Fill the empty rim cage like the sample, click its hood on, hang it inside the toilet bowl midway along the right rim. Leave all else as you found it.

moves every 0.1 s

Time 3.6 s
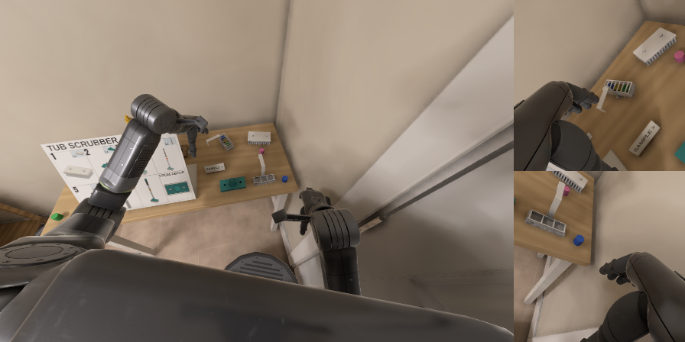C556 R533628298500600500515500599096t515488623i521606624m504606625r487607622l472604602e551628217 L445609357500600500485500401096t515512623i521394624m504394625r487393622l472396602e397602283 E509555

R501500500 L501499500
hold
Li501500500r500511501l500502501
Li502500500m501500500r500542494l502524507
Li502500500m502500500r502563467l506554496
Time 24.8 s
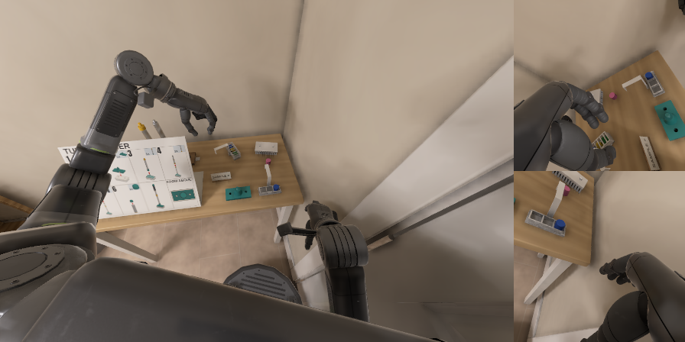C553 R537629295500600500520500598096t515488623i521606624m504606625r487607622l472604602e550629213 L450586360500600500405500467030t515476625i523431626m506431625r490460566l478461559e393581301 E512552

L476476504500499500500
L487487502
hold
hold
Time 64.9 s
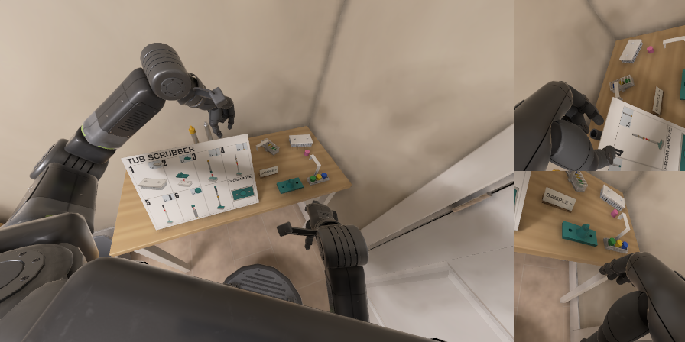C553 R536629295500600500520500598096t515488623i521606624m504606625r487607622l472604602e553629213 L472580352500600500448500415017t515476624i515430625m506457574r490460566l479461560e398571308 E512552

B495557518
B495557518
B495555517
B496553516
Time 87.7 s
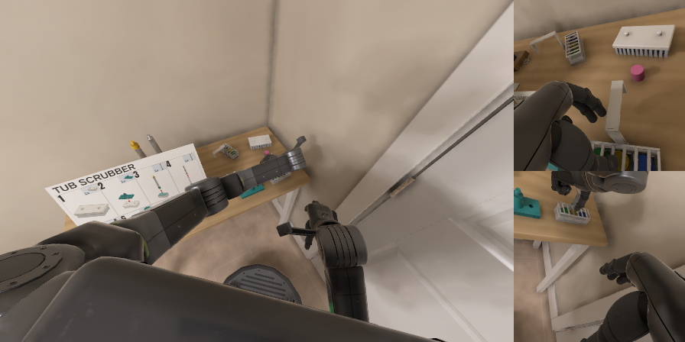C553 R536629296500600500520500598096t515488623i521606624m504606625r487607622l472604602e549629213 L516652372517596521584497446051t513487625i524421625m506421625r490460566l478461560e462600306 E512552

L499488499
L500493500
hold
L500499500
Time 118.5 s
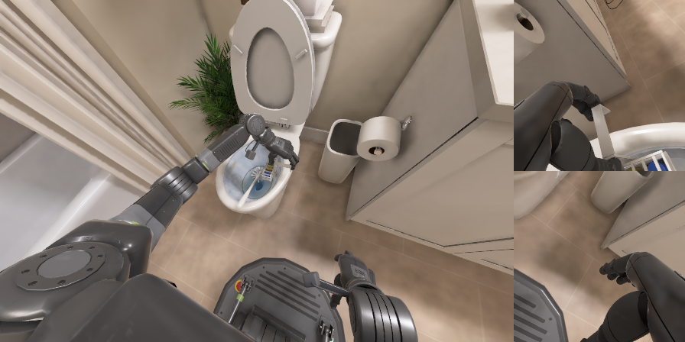C560 R531641240487595470539533586096t515488623i521606624m504606625r487607622l472604602e525615161 L500648339497600499403498524062t516491624i524411625m504417625r490457556l478458551e424598296 E526543

Lm500491501
Lm500491500
Lm500491500
Lm500491500
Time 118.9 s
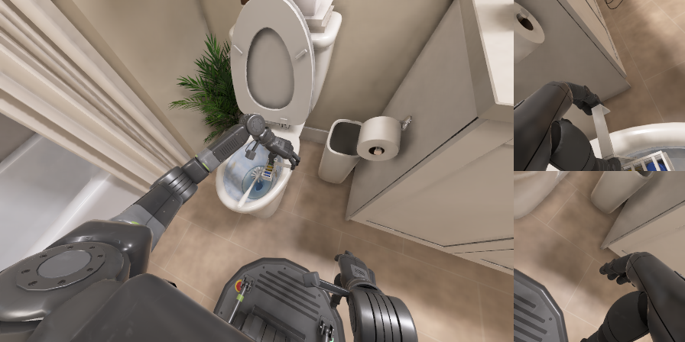C560 R531641240487595470539533586096t515488623i521606624m504606625r487607622l472604602e525615161 L500648339497600499403498524068t515491624i524411625m504404626r490457556l478458551e424598296 E526543

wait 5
L501498499
hold
hold
L501498499
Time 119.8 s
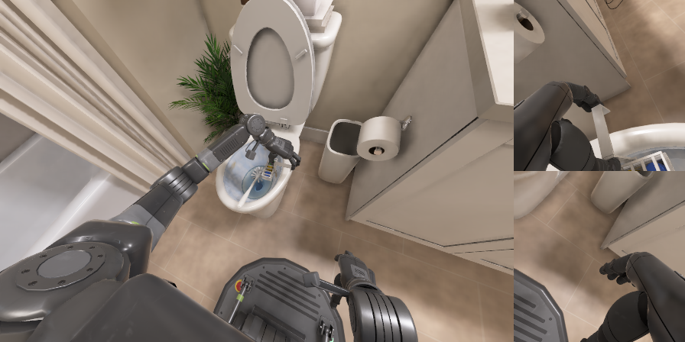C560 R531641240487595470539533586096t515488623i521606624m504606625r487607622l472604602e525615161 L501648339497600499403498524071t515491624i524411625m504400626r490457556l478458551e424598296 E526543

hold
hold
L500510498501502500500
L500522497501503500500
L500530497501504500500
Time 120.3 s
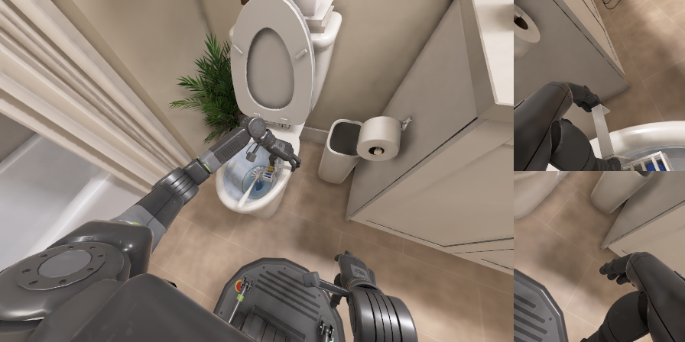C560 R531641240487595470539533586096t515488623i521606624m504606625r487607622l472604602e525616161 L501651339497600499403498526071t515491624i524411625m504400626r490457556l478458551e425599296 E526543

L501528498501503500500
L500527498501502500500
L500525498
L500520498
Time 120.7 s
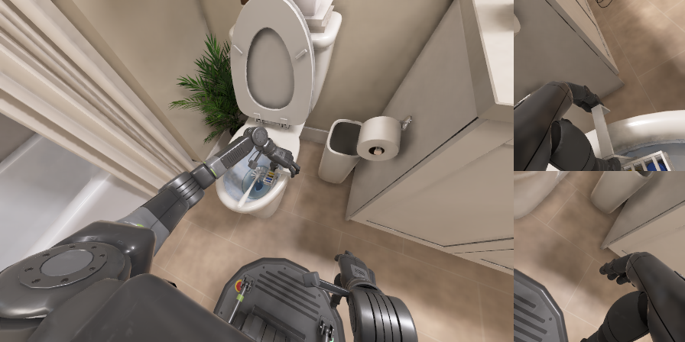C560 R531641240487595470539533586096t515488623i521606624m504606625r487607622l472604602e525615161 L501664338498600500404498529071t515491624i524411625m504400626r490457556l478458551e428602294 E526543

L500515499
hold
L500502499
hold
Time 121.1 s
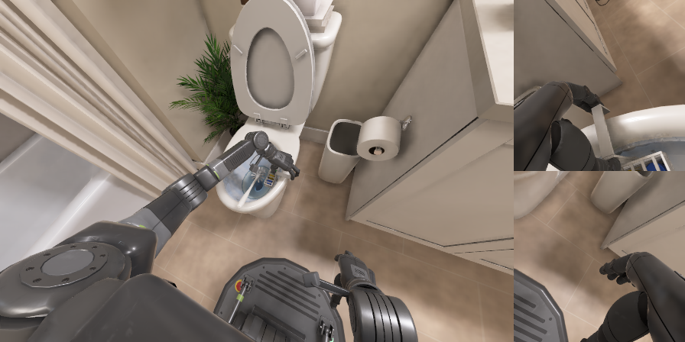C560 R531641240487595470539533586096t515488623i521606624m504606625r487607622l472604602e525615161 L501669338498600500404498529071t515491624i524411625m504400626r490457556l478458551e430603293 E526543

hold
L500498500
hold
hold
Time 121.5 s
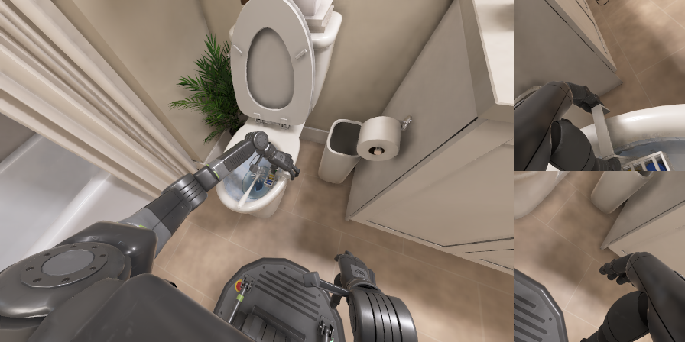C560 R531641240487595470539533586096t515488623i521606624m504606625r487607622l472604602e525615161 L501669338498600500404498529071t515491624i524411625m504400626r490457556l478458551e430603293 E526543

L499500500
L499502501
L499504500
L500504500
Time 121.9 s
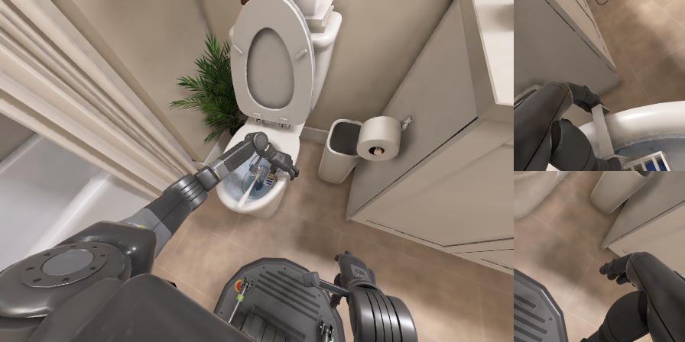C560 R531641240487595470539533586096t515488623i521606624m504606625r487607622l472604602e525615161 L500670339498600500404498529071t515491624i524411625m504400626r490457556l478458551e430603293 E526543

L500504499
L500504499
L500504499
L500504500
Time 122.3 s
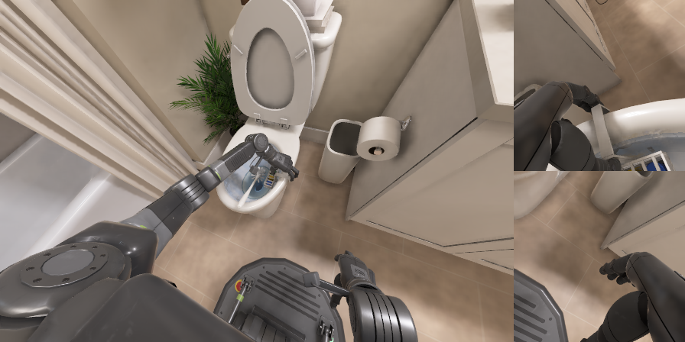C560 R531641241487595470539532586096t515488623i521606624m504606625r487607622l472604602e525616161 L500672339498600500404498529071t515491624i524411625m504400626r490457556l478458551e431603293 E526543

L500498499
hold
hold
hold
hold
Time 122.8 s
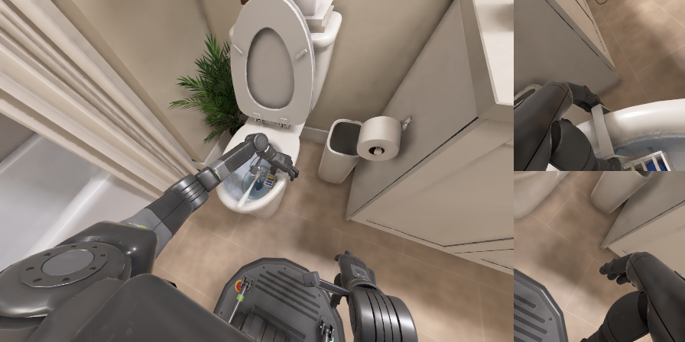C560 R531641240487595470539533586096t515488623i521606624m504606625r487607622l472604602e525616161 L500671339498600500404498529071t515491624i524411625m504400626r490457556l478458551e431603293 E526543

hold
L500499500t501492500i499507501m500497500
Lt500499500i500501500m500499500
Lt500501500i500499500
Lt500502500i500499500m500499500
Lt500502500i500499500m500498500
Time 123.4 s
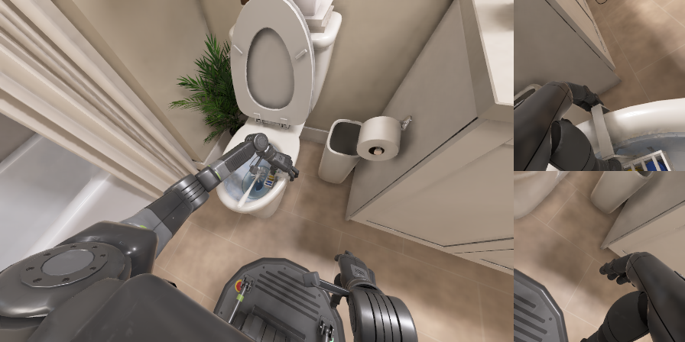C560 R531641240487595470539533586096t515488623i521606624m504606625r487607622l472604602e525615161 L500672339498600500404498529075t515493624i524408626m504398626r490457556l478458551e431603293 E526543

Lt500503500i500498500m500497500
Lt500511500i500493500m501497500r500501502l500501501
Lt500514500r500502506l501502505
Lt500512499m501499499r500501504l500501504
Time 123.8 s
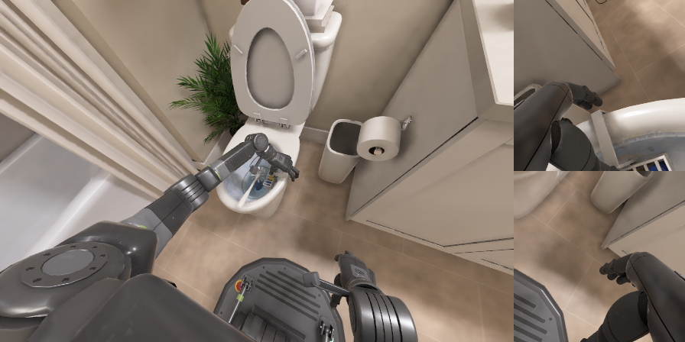C560 R531641240487595470539533586096t515488623i521606624m504606625r487607622l472604602e525615161 L500672339498600500404498529094t515507624i524401626m505395626r490458560l479460554e431603293 E526543

Lt501506499m501499499r500503504l501502504
Lt500499500m501501500r500502504l501502503
Lt500496501m501502500l501501503
Lm500504500
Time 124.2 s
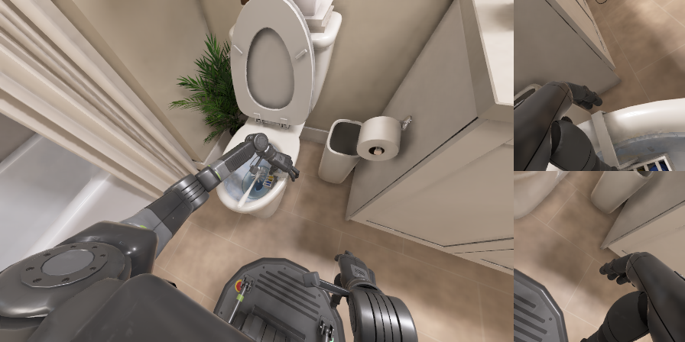C560 R531641240487595470539533586096t515488623i521606624m504606625r487607622l472604602e525615161 L500672339498600500404498529093t515507624i524401626m506396625r490460564l479461558e431603293 E526543

Lm500504500r500500502l500500501
Lm500504500l500500501
Lm500503500r500499501l500500501
L500492499t500498500
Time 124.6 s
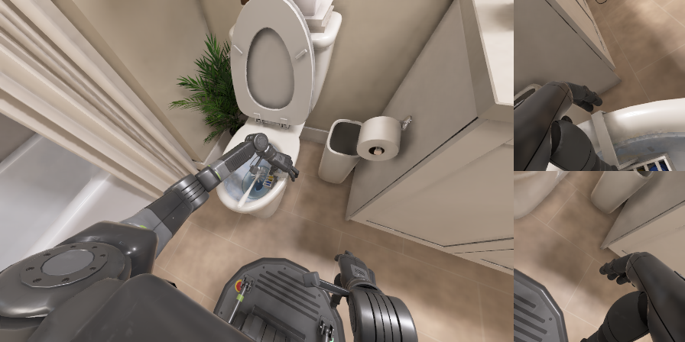C560 R531641240487595470539533586096t515488623i521606624m504606625r487607622l472604602e525615161 L500671339497600500404497529090t515506625i524401626m506401625r490460566l479461559e431603293 E526543

L500479499
L495466501
L484460503
L473460505t500501500
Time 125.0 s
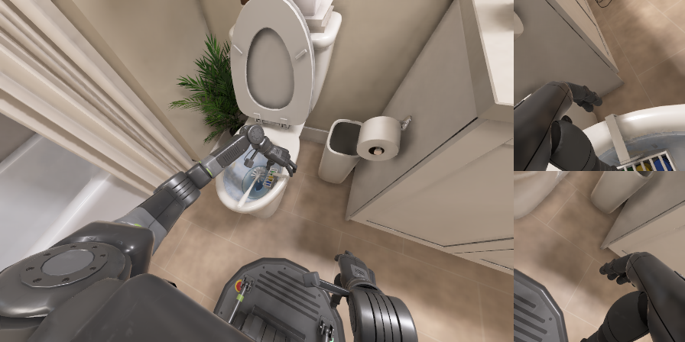C560 R531641240487595470539533586096t515488623i521606624m504606625r487607622l472604602e525615161 L498660339498600501404497529088t515504625i524401626m506401625r490460566l479461559e425601294 E526543

L465463507
L461465508
L459466509
L460468508
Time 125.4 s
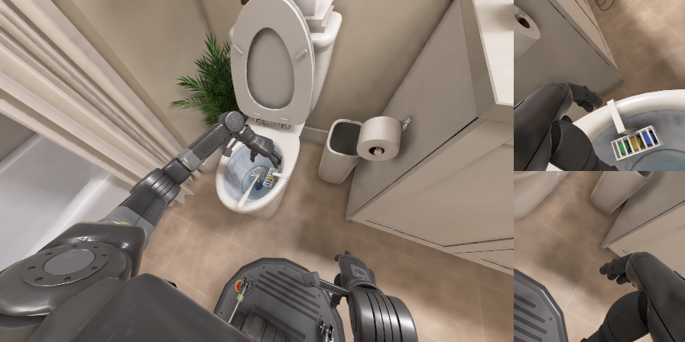C560 R531641240487595470539533586096t515488623i521606624m504606625r487607622l472604602e525615161 L483646342498600501404498529089t515505625i524401626m506401625r490460566l479461559e412595294 E526543

L461470508
L465473507
L470477506
L478483504
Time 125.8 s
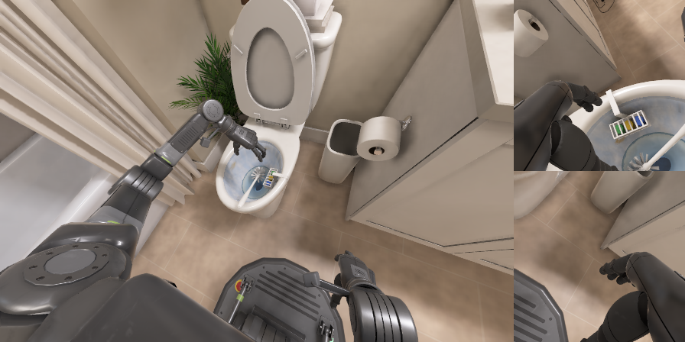C560 R531641240487595470539533586096t515488623i521606624m504606625r487607622l472604602e525616161 L468636345498600501404498529089t515505625i524401626m506401625r490460566l479461559e403589294 E526543

L489491502
hold
hold
hold
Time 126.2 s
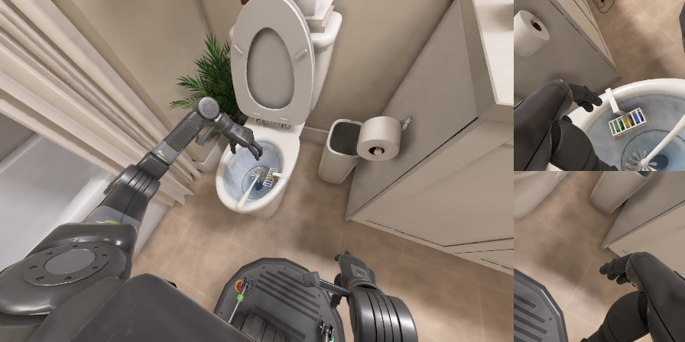C560 R531641240487595470539533586096t515488623i521606624m504606625r487607622l472604602e525616161 L465634346498600500404498529089t515505625i524401626m506401625r490460566l479461559e401588294 E526543

hold
hold
hold
hold
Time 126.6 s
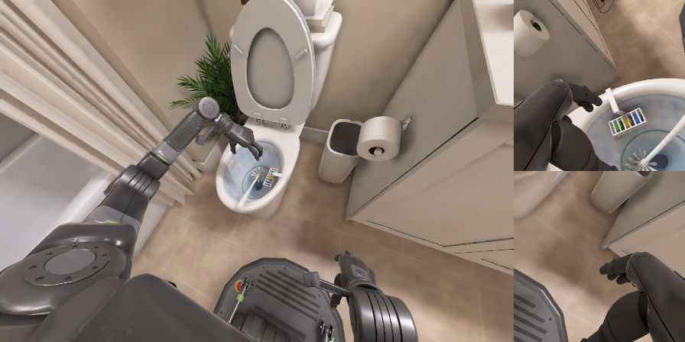C560 R531641240487595470539533586096t515488623i521606624m504606625r487607622l472604602e525616161 L466634346498600500404498529089t515505625i524401626m506401625r490460566l479461559e401588294 E526543

hold
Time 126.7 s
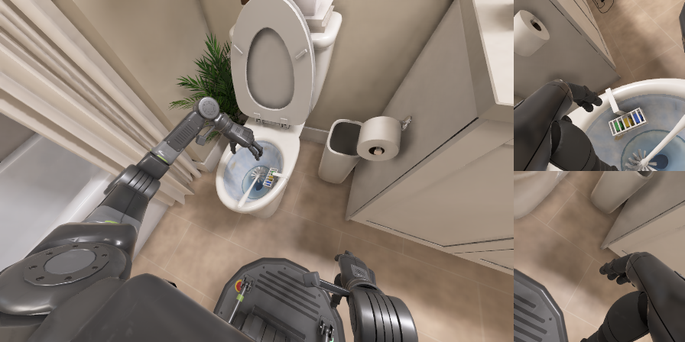C560 R531641240487595470539533586096t515488623i521606624m504606625r487607622l472604602e525616161 L466634346498600500404498529089t515505625i524401626m506401625r490460566l479461559e401588294 E526543

L500498499
done
